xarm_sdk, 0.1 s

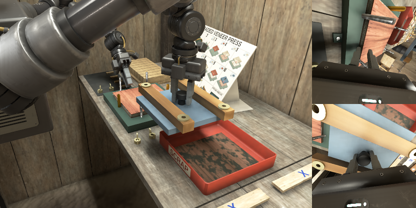R 478 -217 152, 0 0 -100, 55 -84 0, 33. L 489 195 38, -2 -71 -71, -2 -71 71, 22. Base. Camera 94 -754 488, 43 77 -47, 87 -49 0
right.set_servo_cartesian([477.8, -217.5, 152.1, -180.0, -0.3, 33.2])
right.set_gripper_position(255)
left.set_servo_cartesian([489.3, 194.7, 38.0, 135.0, -0.1, -1.8])
left.set_gripper_position(168)
base.move(0.0, 0.0, 0.0)

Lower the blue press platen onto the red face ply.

right.set_servo_cartesian([477.5, -217.4, 154.8, -180.0, -0.3, 33.2])
right.set_gripper_position(0)
left.set_servo_cartesian([489.1, 195.1, 38.4, 135.0, -0.1, -1.8])
base.move(0.1, 0.0, 0.0)
